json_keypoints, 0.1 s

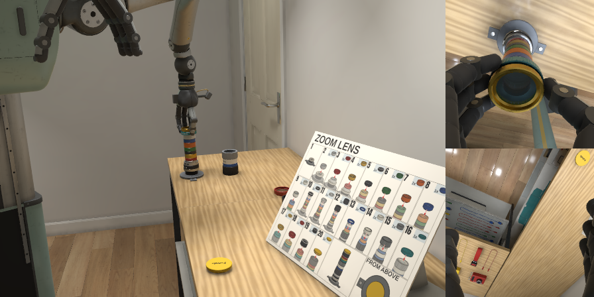R 515 45 1348, 0 0 -100, 0 100 0, 126, tips 0 -75 145, 23 74 147, 0 74 147, -23 74 147. L -126 679 1029, 0 0 -100, 96 -29 0, 49, tips 0 31 144, 23 -27 146, 0 -36 146, -23 -29 146. Base. Camera 1231 -270 1363, -75 61 -24, 64 77 -5
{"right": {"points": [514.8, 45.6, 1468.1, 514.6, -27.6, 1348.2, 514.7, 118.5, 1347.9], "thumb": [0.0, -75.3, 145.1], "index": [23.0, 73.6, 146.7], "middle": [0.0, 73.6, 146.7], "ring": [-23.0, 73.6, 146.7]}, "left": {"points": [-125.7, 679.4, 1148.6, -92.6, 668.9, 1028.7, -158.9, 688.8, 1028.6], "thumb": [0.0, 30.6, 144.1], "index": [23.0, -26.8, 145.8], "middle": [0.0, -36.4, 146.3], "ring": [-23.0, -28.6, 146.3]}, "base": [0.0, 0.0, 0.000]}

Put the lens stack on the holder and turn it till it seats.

{"right": {"points": [515.0, 45.2, 1468.0, 514.7, -28.0, 1348.1, 514.8, 118.1, 1347.8]}, "left": {"points": [-125.1, 677.8, 1149.7, -99.1, 669.5, 1029.7, -151.2, 685.1, 1029.7], "thumb": [0.0, 4.1, 135.0], "index": [23.0, -14.7, 142.7], "middle": [0.0, -17.4, 142.4], "ring": [-23.0, -13.7, 142.1]}, "base": [0.1, 0.0, 0.000]}
